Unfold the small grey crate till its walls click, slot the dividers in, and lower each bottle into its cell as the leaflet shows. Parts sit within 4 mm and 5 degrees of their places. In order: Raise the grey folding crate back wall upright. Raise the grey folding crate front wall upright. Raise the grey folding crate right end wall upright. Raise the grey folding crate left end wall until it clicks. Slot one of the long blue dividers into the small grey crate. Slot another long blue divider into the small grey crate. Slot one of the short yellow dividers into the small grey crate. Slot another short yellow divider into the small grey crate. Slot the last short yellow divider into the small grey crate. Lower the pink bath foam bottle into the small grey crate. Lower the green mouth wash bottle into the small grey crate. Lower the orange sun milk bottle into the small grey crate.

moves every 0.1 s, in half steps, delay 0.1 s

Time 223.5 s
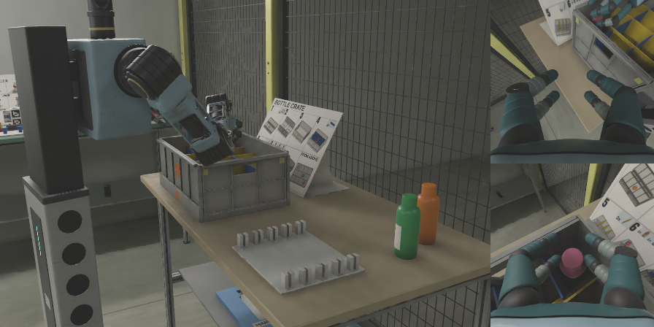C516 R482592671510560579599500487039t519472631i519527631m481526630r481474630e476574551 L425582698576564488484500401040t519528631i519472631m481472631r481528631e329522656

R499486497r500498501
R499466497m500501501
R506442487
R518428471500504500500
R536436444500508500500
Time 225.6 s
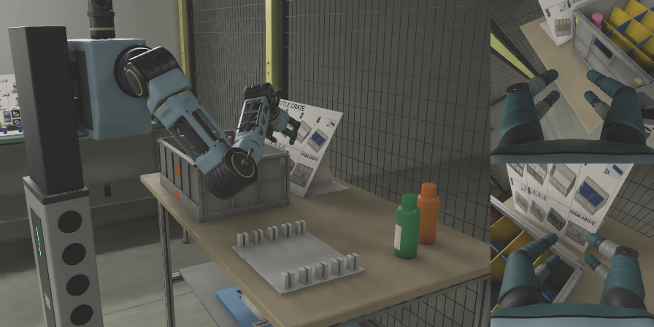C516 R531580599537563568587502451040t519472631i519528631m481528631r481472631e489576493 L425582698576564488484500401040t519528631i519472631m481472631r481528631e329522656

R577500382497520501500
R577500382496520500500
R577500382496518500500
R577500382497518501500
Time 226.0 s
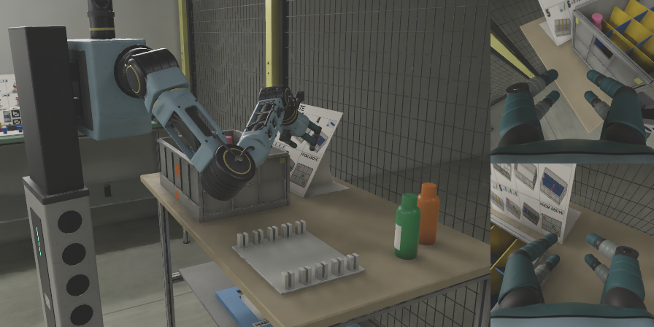C516 R544580580543565563581502442040t519472631i519528631m481528631r481472631e487570480 L425582698576564488484500401040t519528631i519472631m481472631r481528631e329522656

R579500383497518501500
R579500383497520501500
R579500383497520501500
R577500382497520501500
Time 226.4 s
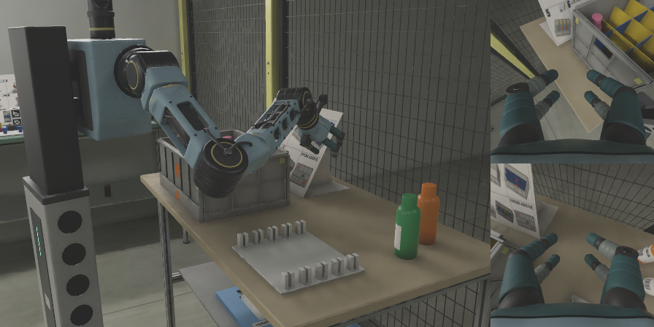C516 R557580561549566557575501434040t519472631i519528631m481528631r481472631e484566471 L425582698576564488484500401040t519528631i519472631m481472631r481528631e329522656

R577500382497520501500
R577500382497520501500
R576500384497520501500e500480482
R577500382497520501500
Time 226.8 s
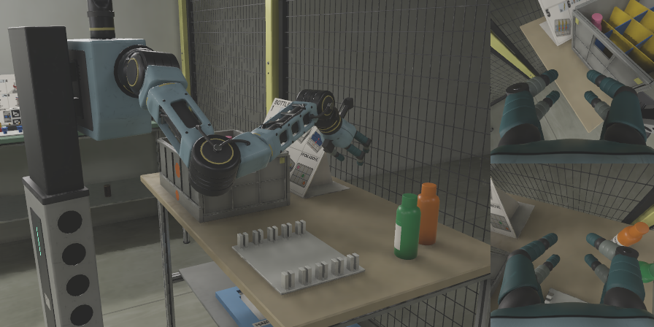C516 R570580541554566551568502427040t519472631i519528631m481528631r481472631e482563467 L425582698576564488484500401040t519528631i519472631m481472631r481528631e329522656

R577500382496520500500
R575498385496518500500
R571498394497518501500
R560500407497516501500
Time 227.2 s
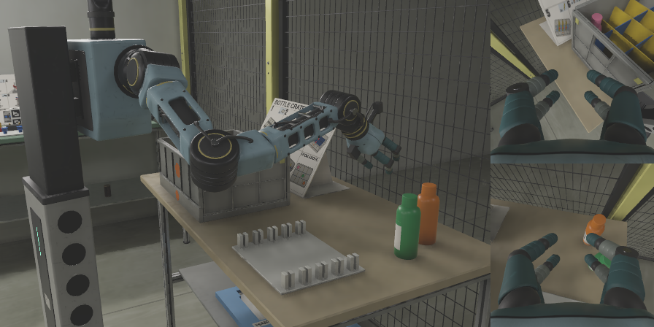C516 R583580522559568545560501420040t519472631i519528631m481528631r481472631e484560466 L425582698576564488484500401040t519528631i519472631m481472631r481528631e329523656

R550500424497514501500
R533500445
R517500468498506499500
hold
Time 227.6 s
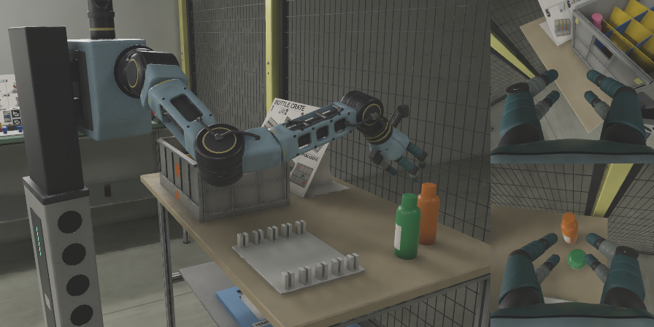C516 R591580510561569540555501416040t519472631i519528631m481528631r481472631e486558466 L425582698576564488484500401040t519528631i519472631m481472631r481528631e329523656

hold
R498498499
hold
hold
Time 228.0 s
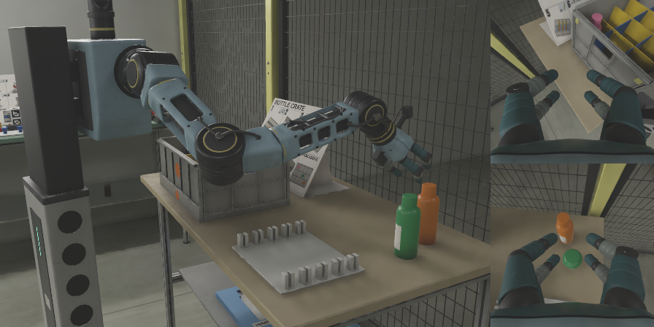C516 R591580509561568539554500416040t519472631i519528631m481528631r481472631e486558466 L425582698576564488484500401040t519528631i519472631m481472631r481528631e329523656

hold
R497500501
hold
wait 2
R503516504t500495500i500505500m500505500r500495500
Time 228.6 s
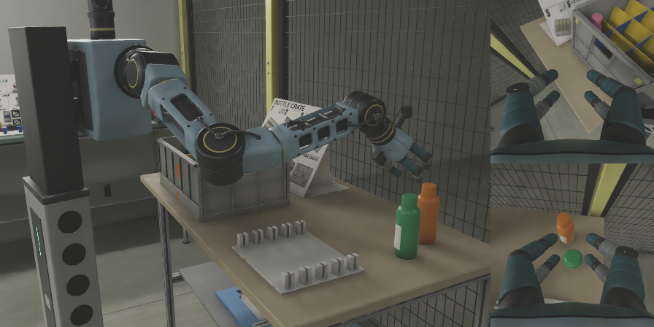C516 R591580510562568539554500416040t519472631i519528631m481528631r481472631e486558466 L425582698576564488484500401040t519528631i519472631m481472631r481528631e329523656

R506534505
R508550506
R509556504
R507554503e501512512
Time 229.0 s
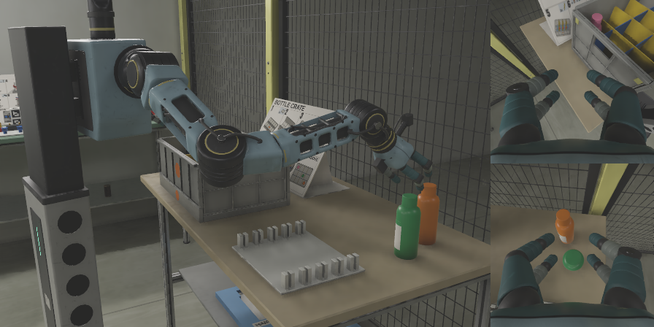C516 R592586510561569539554500416049t519467631i519532631m481532631r481468631e486559467 L425582698576564488484500401040t519528631i519472631m481472631r481528631e329523656

R507548503m500501500e502510510
R503532504
hold
hold
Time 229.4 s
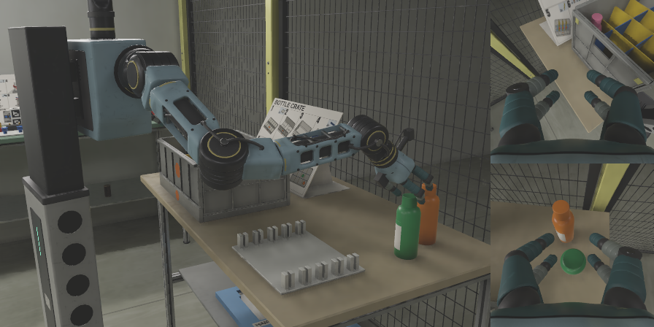C516 R594594511561568539554500416049t519467631i519532631m481533631r481467631e486562469 L425582698576564488484500401040t519528631i519472631m481472631r481528631e329523656

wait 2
Rt500509500i500492500m500491500r500509500
Rt500510500i500491500m500494502r500506502
Ri500492500m500487498r500513498
Rt500504500m500487497r500513497
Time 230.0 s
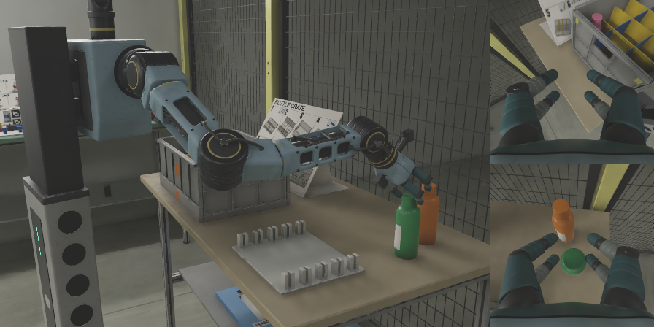C516 R594594511561568539554500416035t519475631i519526631m481527632r481473632e486562469 L425582698576564488484500401040t519528631i519472631m481472631r481528631e329523656

Rm500487497r500513497
Rm500487496r500513496
Ri500499500
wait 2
R498492499
R498484499
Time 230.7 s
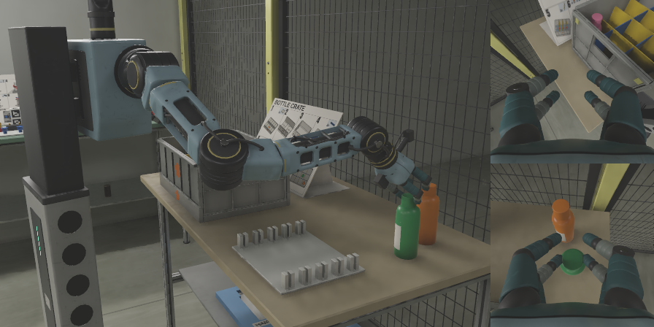C516 R594594511561569539554500416029t519478631i519523631m481523631r481478630e486562469 L425582698576564488484500401040t519528631i519472631m481472631r481528631e329523656

R498464499
R498444499
R497418501
R496398500
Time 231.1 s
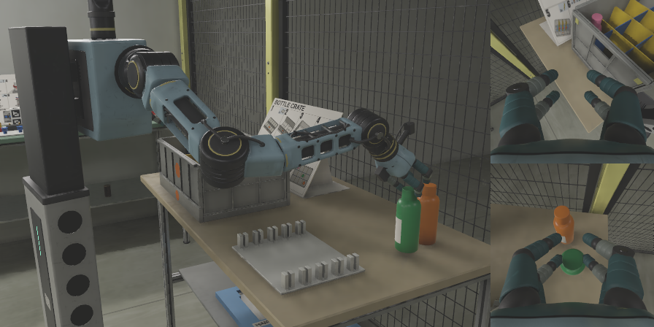C516 R594588511561569539554500416029t519478631i519523631m481523631r481478630e487560469 L425582698576564488484500401040t519528631i519472631m481472631r481528631e329523656

R490380506501498498500
R483370512
R472370522502494501500e516452485
R461374535502492501500
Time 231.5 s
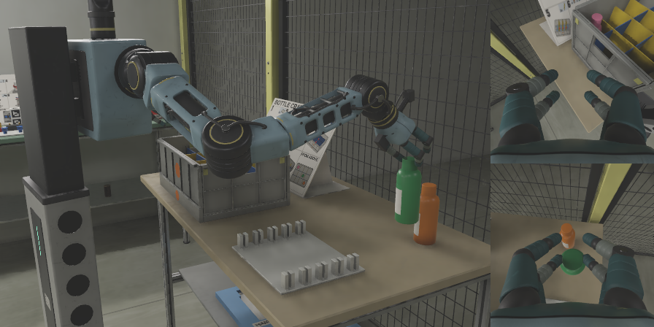C516 R592566513562568540555500416029t519478631i519523631m481523631r481478630e490553466 L425582698576564488484500401040t519528631i519472631m481472631r481528631e329523656

R444390551500490500500
R429408564500488500500 L498500499
R416430577500484500500
R407450586502482501500
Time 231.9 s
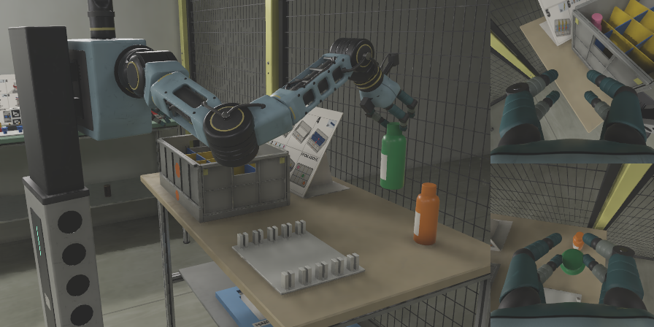C516 R582550523559568543560500420029t519478631i519523631m481523631r481478630e491548465 L425582698576564488484500401040t519528631i519472631m481472631r481528631e329522656

R400468592502480501500
R397482594502480501500e496502498
R396492596501480503500
R395496598499480502500
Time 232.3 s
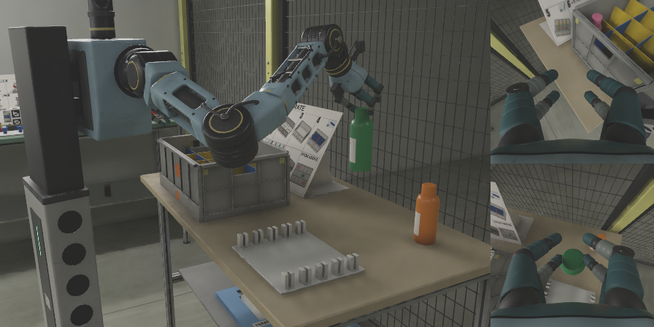C516 R565546539554568549568500426029t519478631i519523631m481523631r481478630e490549464 L425582698576564488484500401040t519528631i519472631m481472631r481528631e329522656

R393498597502480501500
R393500597502478501500
R393500597502478501500
R394498600502478501500
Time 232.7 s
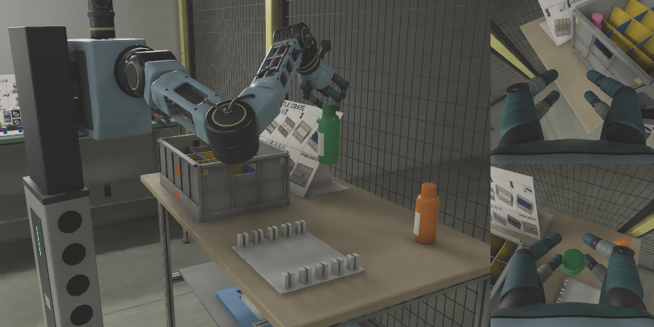C516 R548546555549568555575499434029t519478631i519523631m481523631r481478630e492546465 L425582698576564488484500401040t519528631i519472631m481472631r481528631e329522656

R393498597502478501500
R394500595501480503500e543468530
R395500594501480503500
R395498598502478501500
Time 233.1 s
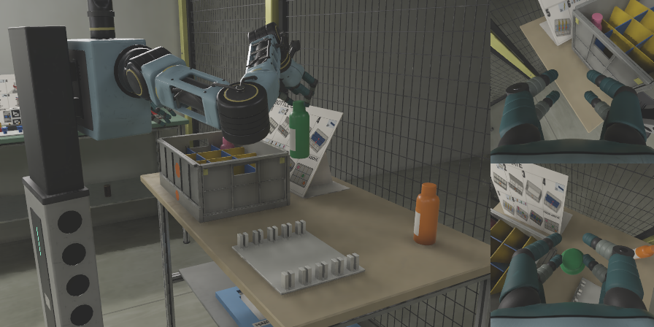C516 R531546571542568559582500442029t519478631i519523631m481523631r481478630e499540469 L425582698576564488484500401040t519528631i519472631m481472631r481528631e329522656

R393498602502478501500
R394496600502478501500
R393496597502480501500
R393496597500480500500
